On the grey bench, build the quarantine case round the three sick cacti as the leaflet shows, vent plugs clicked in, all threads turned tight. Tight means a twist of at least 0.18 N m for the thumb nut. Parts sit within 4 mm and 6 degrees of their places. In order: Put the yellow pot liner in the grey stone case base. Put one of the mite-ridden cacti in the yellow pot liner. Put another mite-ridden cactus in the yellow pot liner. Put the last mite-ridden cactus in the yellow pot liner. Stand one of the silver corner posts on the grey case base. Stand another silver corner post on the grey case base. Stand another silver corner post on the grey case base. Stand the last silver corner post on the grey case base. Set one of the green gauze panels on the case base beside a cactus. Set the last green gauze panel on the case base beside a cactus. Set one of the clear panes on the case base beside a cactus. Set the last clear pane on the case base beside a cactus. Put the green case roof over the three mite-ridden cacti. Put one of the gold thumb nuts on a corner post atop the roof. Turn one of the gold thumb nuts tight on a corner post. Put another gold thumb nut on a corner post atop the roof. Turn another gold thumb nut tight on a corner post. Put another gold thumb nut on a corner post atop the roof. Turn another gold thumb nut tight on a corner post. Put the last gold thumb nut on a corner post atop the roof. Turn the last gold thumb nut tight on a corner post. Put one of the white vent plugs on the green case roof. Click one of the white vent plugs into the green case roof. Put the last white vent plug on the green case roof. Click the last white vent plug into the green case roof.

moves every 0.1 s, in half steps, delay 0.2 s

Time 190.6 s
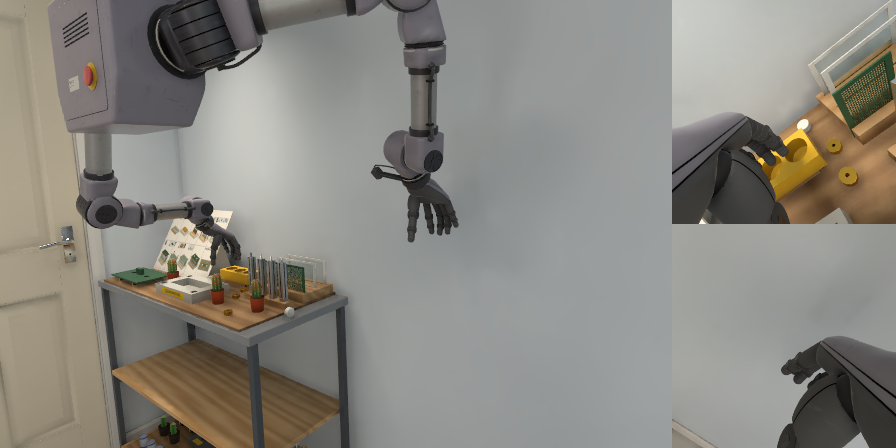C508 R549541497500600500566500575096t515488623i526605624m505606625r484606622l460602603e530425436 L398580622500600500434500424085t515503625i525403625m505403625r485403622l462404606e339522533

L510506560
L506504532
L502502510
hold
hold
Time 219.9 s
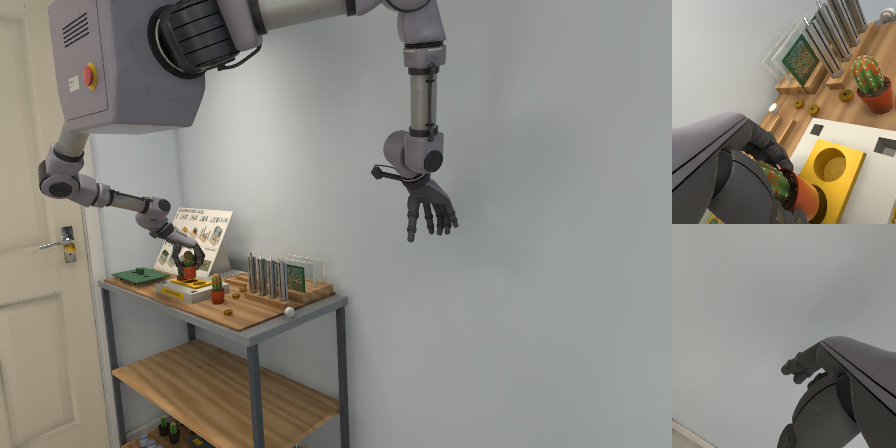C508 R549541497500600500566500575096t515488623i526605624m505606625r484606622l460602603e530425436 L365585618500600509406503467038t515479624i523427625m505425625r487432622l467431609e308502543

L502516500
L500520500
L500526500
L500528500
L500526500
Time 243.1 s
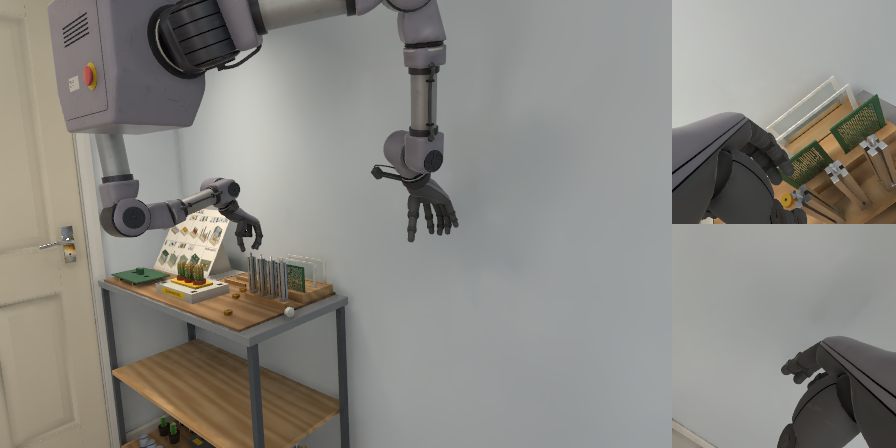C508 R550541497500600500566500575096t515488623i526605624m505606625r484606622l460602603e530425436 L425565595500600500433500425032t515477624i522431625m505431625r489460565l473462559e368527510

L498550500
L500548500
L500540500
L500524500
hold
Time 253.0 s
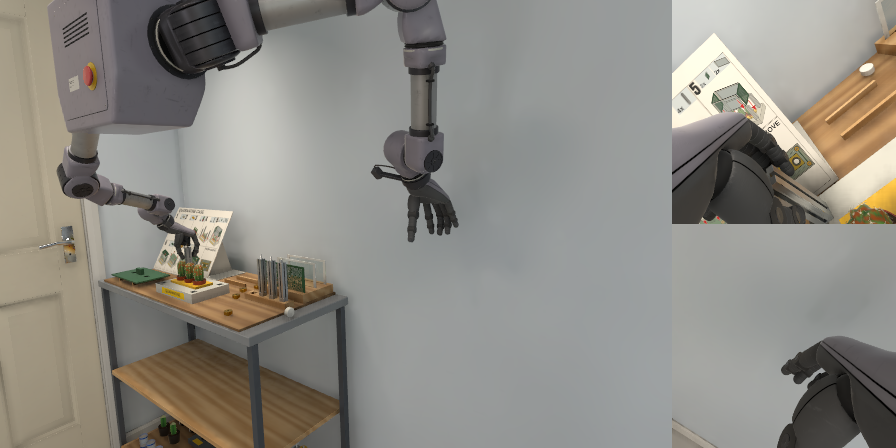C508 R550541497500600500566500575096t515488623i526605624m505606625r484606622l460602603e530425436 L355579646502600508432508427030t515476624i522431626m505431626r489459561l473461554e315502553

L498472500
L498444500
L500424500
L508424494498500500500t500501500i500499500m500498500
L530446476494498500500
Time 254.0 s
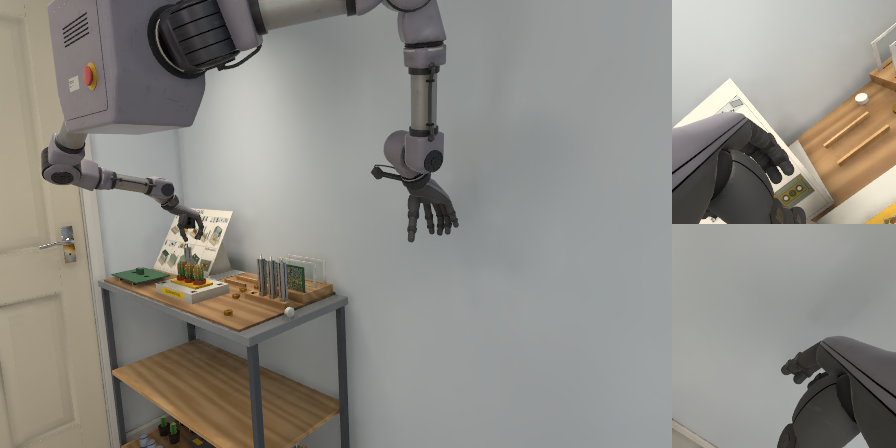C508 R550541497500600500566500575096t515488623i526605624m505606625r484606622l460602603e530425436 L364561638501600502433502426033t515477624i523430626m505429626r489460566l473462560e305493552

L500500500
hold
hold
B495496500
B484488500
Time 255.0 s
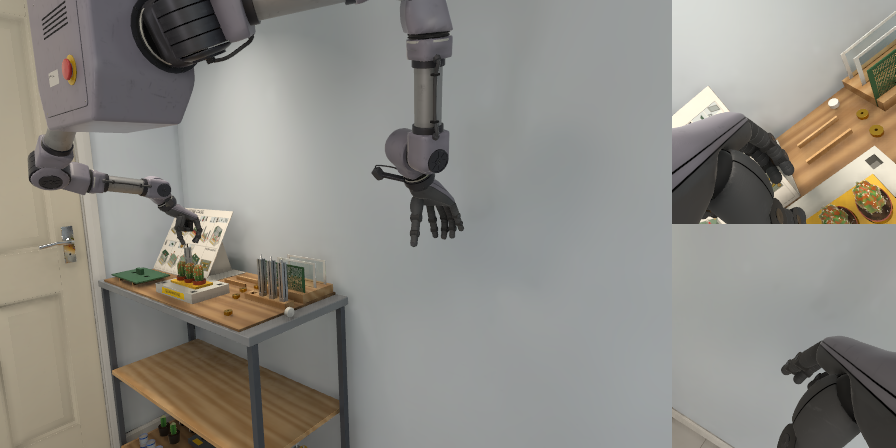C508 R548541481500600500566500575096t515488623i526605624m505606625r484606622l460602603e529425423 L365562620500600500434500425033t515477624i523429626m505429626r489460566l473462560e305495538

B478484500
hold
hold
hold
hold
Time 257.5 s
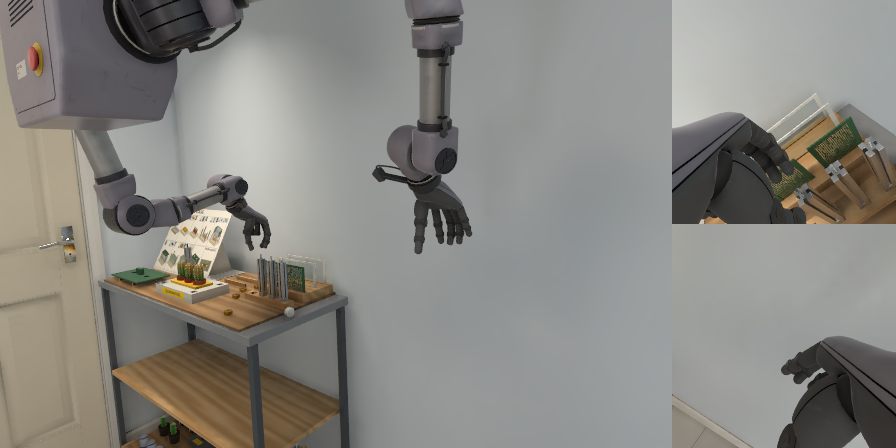C508 R547541466500600500566500575096t515488623i526605624m505606625r484606622l460602603e528425405 L433561585500600500434500425033t515477624i523429626m505429626r489460566l473462560e375524500

L508518510
L514536518
L510544514
L504548504
L500550498
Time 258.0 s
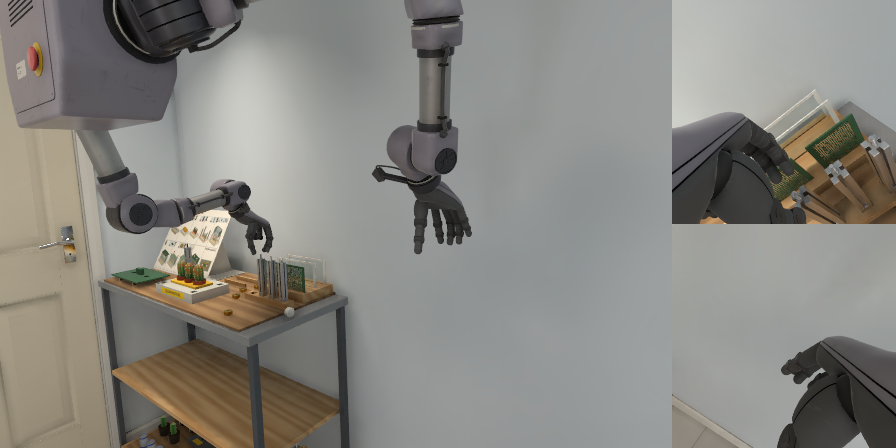C508 R547541466500600500566500575096t515488623i526605624m505606625r484606622l460602603e528425405 L435566588500600500434500425033t515477624i523429626m505429626r489460566l473462560e376523501

L500550498
L500546500
L500540500
L500524500
hold
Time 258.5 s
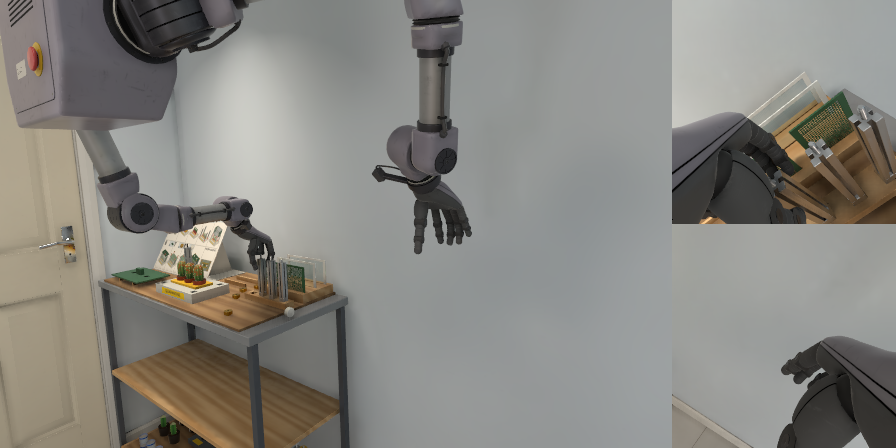C508 R547541466500600500566500575096t515488623i526605624m505606625r484606622l460602603e528425405 L435579588500600500434500425033t515477624i523429626m505429626r489460566l473462560e376523502

hold
Lt500498500i500503500m500502500
Lt500495500i499506500m500506500
Lt500492500i499506500m500509500
Lt500490500i499506500m500506500
Lt500496500i499506500m500506500
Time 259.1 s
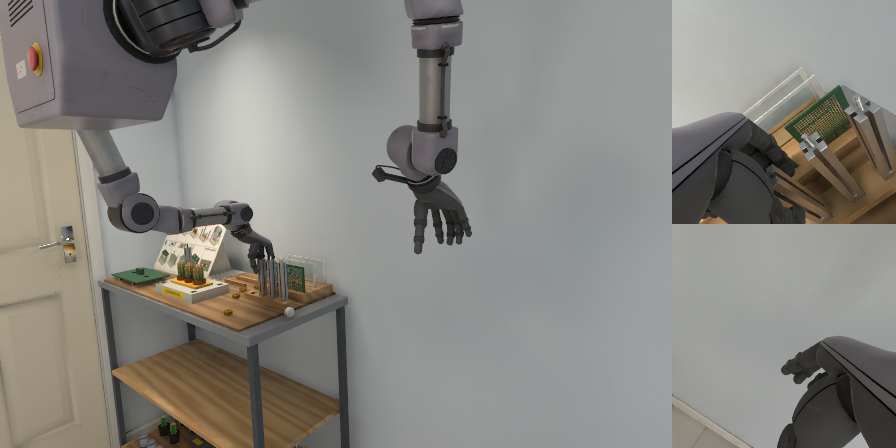C508 R547541466500600500566500575096t515488623i526605624m505606625r484606622l460602603e528425405 L435581588500600500434500425027t515474624i522433626m505432626r489460566l473462560e376523502

Lt500499500m500504500
Lt501490497i500506498m500507497r500500499l500500499
Lt503477492i499510496m500510495r500500497l500500497
L500498500t503473489i499511495m500511494
L500480500t503476491m500510495r500500497
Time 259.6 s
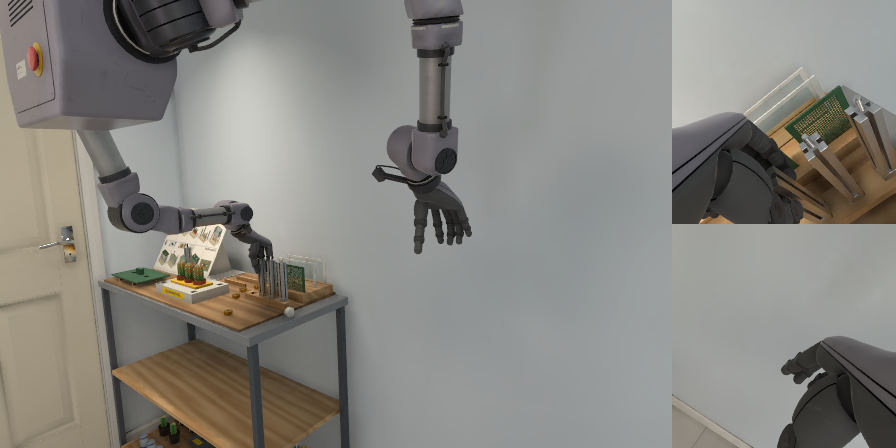C508 R547541466500600500566500575096t515488623i526605624m505606625r484606622l460602603e528425405 L435581588500600500434500425016t515470624i522439626m505439625r489460566l473462559e376523502

L500462500t503476491i499513496m500512495r500500497l500500498
L500456502t503476491l500500498
L500462502r500500497l500500498
L500474502t503477492m500512495r500499497l500500498
Lt502479492i499512496m500511495l500499498
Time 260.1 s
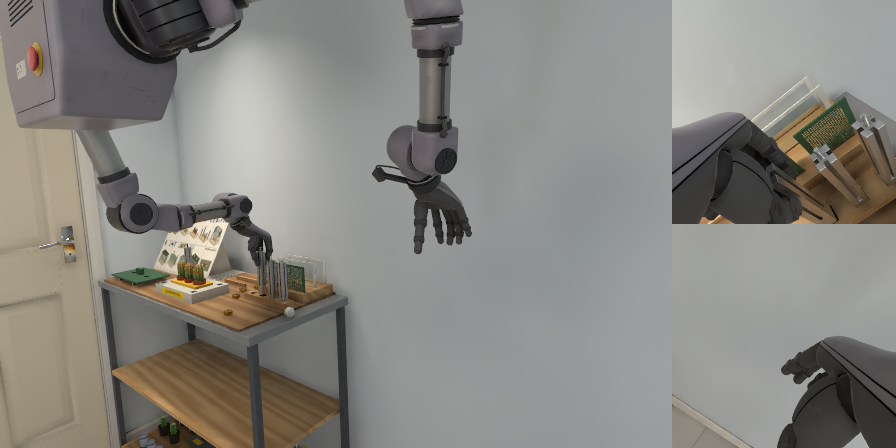C508 R547541466500600500566500575096t515488623i526605624m505606625r484606622l460602603e528425405 L435574588500600500434500425014t515468624i522438626m505439625r489460561l473462555e376523502

Lt502481493i499511496m500510495r500499497l500499498
Lt502482494i499510497m500509496l500499498
L496498500t502483495i499509497r500499498l500499498
L472490500t502483495m500508497
L444482500r500499499l500499499
L418474501t502484495i499508497
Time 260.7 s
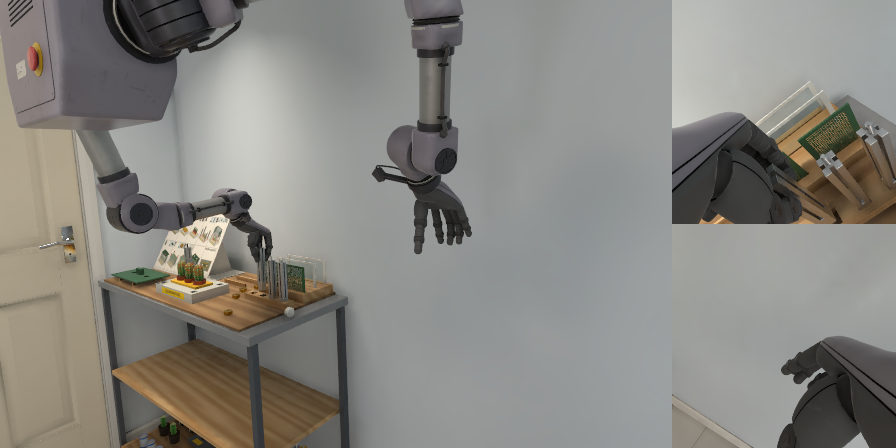C508 R547541466500600500566500575096t515488623i526605624m505606625r484606622l460602603e528425405 L435572588500600500434500425015t515468624i522439626m505439625r488458556l472461552e376523502

L406470501
L400470501m500507497
L400470503m500508497
L402474507t502483494
L402478513500502498500t502482494i499509497
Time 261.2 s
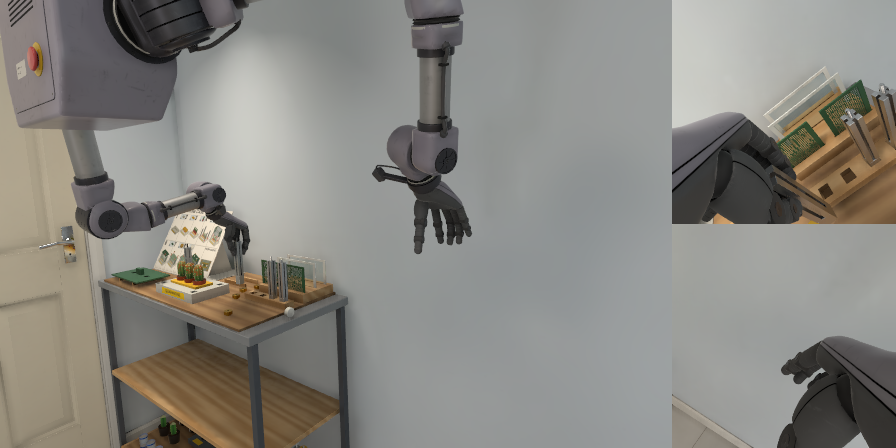C508 R547541466500600500566500575096t515488623i526605624m505606625r484606622l460602603e528425405 L414565588500600501434501425015t515468624i522439625m505439625r488457556l472460551e354525502

L400484519m500509496
L396488525
L402492531
L404496535
L402500539
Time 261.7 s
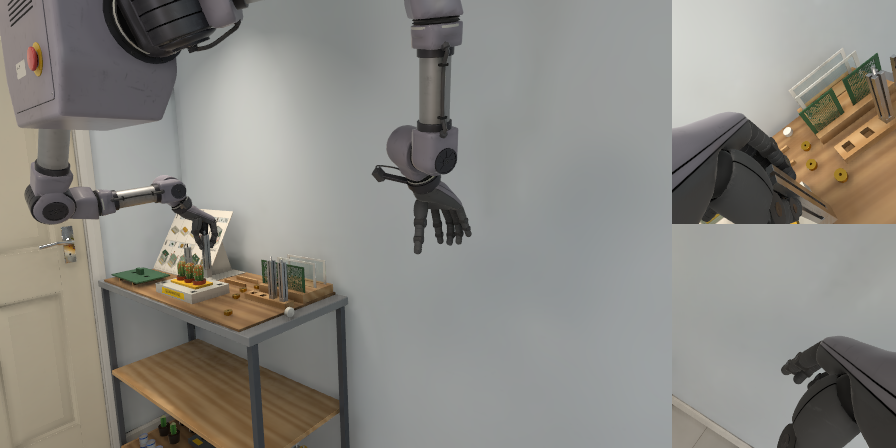C508 R547541466500600500566500575096t515488623i526605624m505606625r484606622l460602603e528425405 L387560592501600501433501426015t515468624i522438625m505439626r488457556l472460551e320513510

L406502541502500500500
L408508549
L414512555
L420518561
L424522568
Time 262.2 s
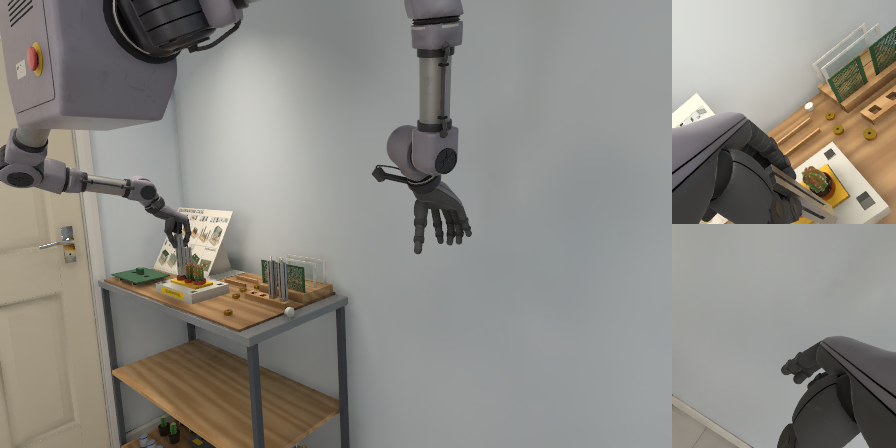C508 R547541466500600500566500575096t515488623i526605624m505606625r484606622l460602603e528425405 L362561603501600501433502426015t515468624i522438625m505439626r488457556l472460551e300491520

L434524570
L442524568500502500500
L454522556
L464518544502500500500
L480510522502500500500
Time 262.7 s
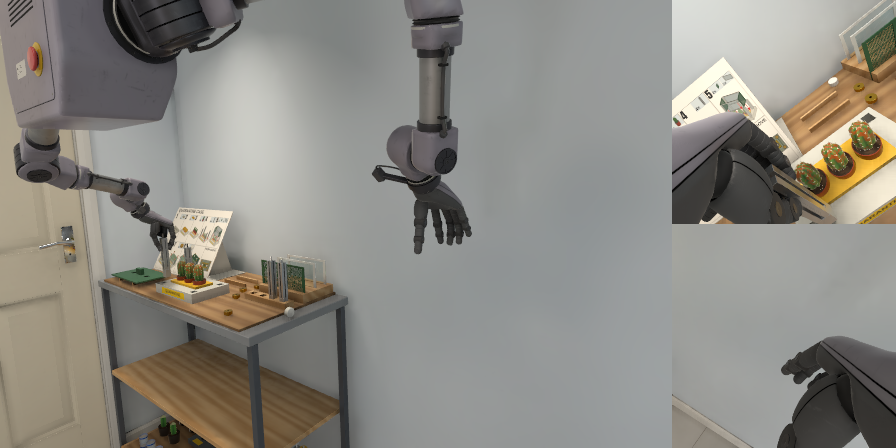C508 R547541466500600500566500575096t515488623i526605624m505606625r484606622l460602603e528425405 L343567620502600501433502426015t515468624i522438625m505439626r488457556l472460551e307490529

hold
hold
hold
hold
hold
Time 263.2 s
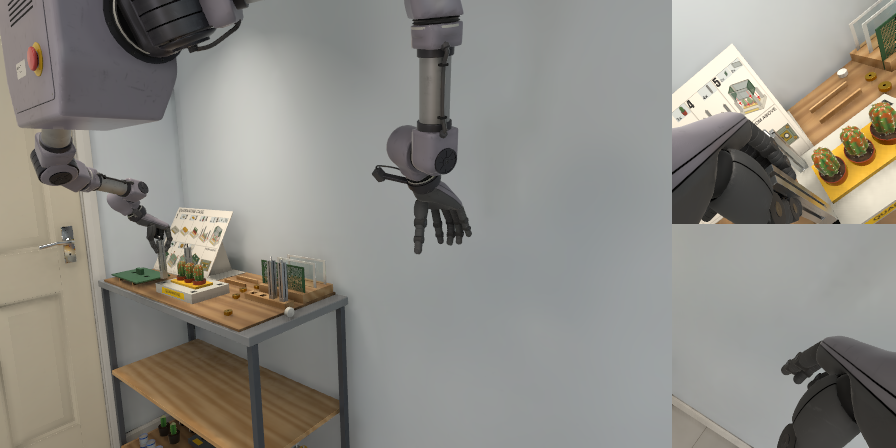C508 R547541466500600500566500575096t515488623i526605624m505606625r484606622l460602603e528425405 L338569626503600502432503426015t515468624i522438625m505439626r488457556l472460551e313492533

L500498502
hold
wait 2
L498506502
L496514504
L498518502
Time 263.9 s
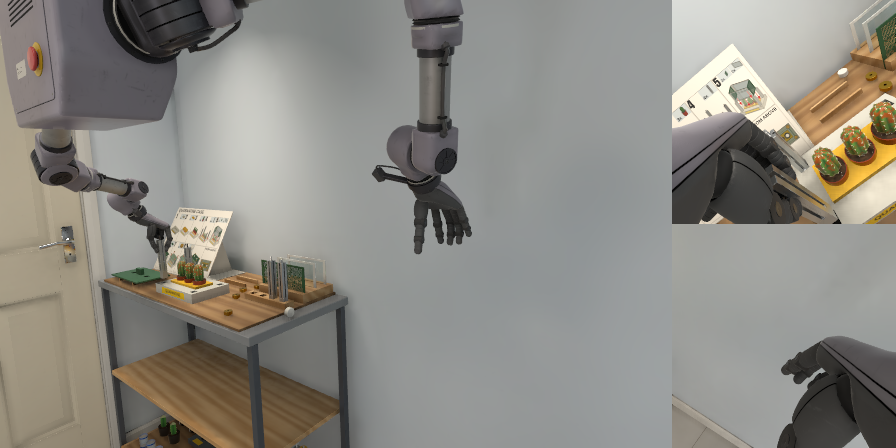C508 R547541466500600500566500575096t515488623i526605624m505606625r484606622l460602603e528425405 L338569626502600502432503426015t515468624i522438625m505439626r488457556l472460551e313492533

L500516500
L500510500
L498506500
L500504500
L500506500
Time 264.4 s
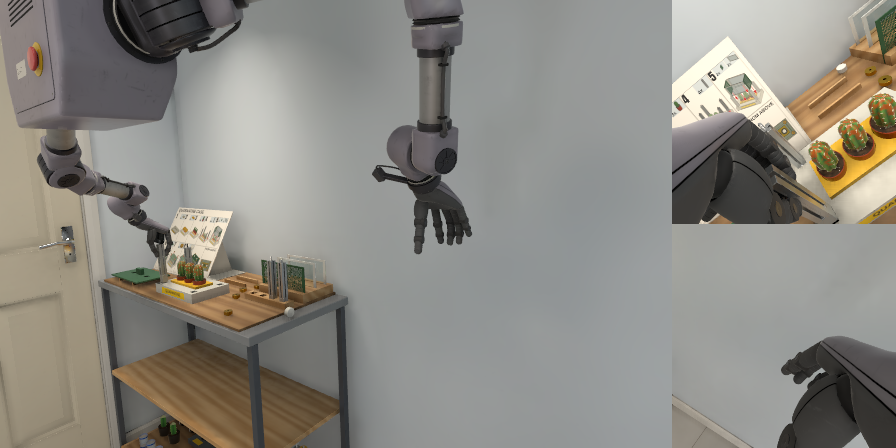C508 R547541466500600500566500575096t515488623i526605624m505606625r484606622l460602603e528425405 L338573627502600502432503426015t515468624i522438625m505439626r488457556l472460551e316494534

L500506500
L500506500
L500504500
hold
hold
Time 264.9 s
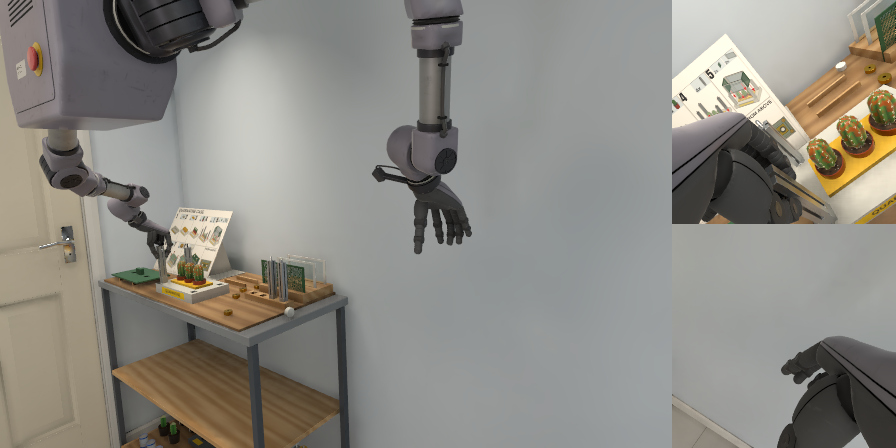C508 R547541466500600500566500575096t515488623i526605624m505606625r484606622l460602603e528425405 L338574626502600502432503426015t515468624i522438625m505439626r488457556l472460551e318495535

L500510500
L502522500500500502500
L504526500
L504526500502500502500t501486496i499507498m500507497
L502516500502500502500t500495499i500502499m500503499
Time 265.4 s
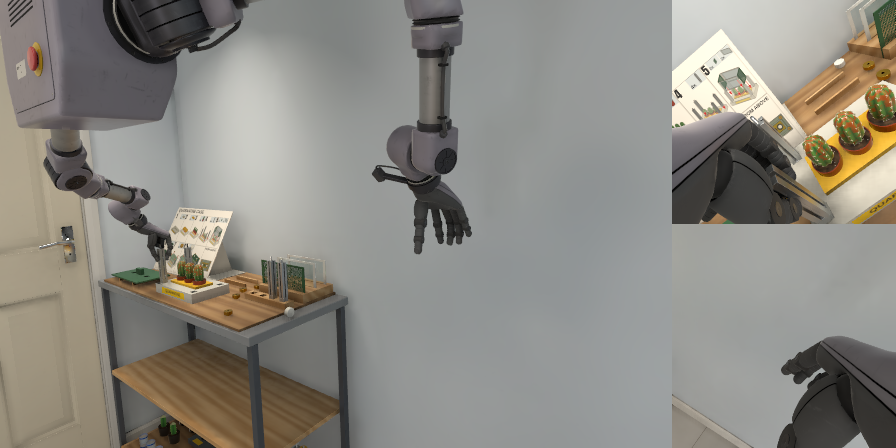C508 R547541466500600500566500575096t515488623i526605624m505606625r484606622l460602603e528425405 L338578626502600502432502426015t515468624i522438625m505439626r488457556l472460551e320496535

Lt500501500i500499500m500499500
hold
Lt500501500i500499500m500499500
Li500499500m500499500
Lt500502500i500497500m500497500
Lt500506500i501494500m500493500r500501503l500501502
Lt501506500r500501505l501502505
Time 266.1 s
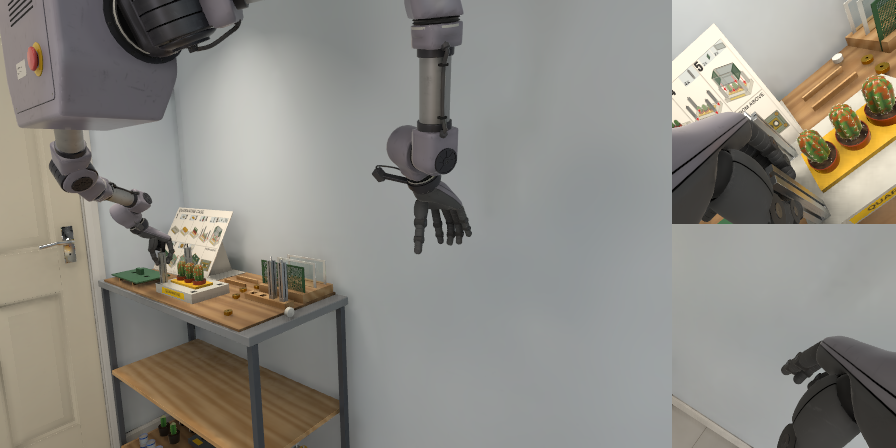C508 R547541466500600500566500575096t515488623i526605624m505606625r484606622l460602603e528425405 L338580626501600503432502426019t514471624i522437625m505437626r488457556l472460551e323497536

Lt501504500r500501506l501502506
Lr500501506l500501505
Lr500501505l500500504
L500496500m500500499r500501504
L498476500t500499500
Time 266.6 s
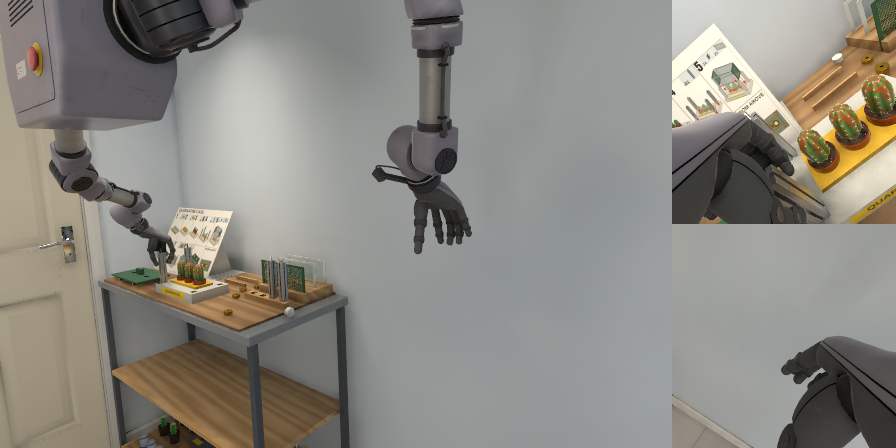C508 R547541466500600500566500575096t515488623i526605624m505606625r484606622l460602603e528425405 L338580626501600502432502426031t515476624i522431625m505430626r488459562l473462557e323498536

L498454500
L498438500
L500434500
L500442500
L500454500
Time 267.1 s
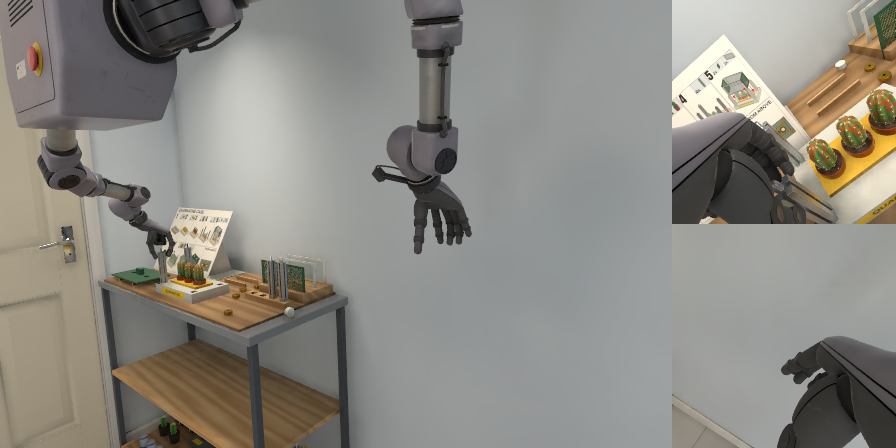C508 R547541466500600500566500575096t515488623i526605624m505606625r484606622l460602603e528425405 L338572626500600503432502426030t515475624i522431625m505430625r489460566l473462559e315494533

L502476500
hold
hold
hold
B501499500
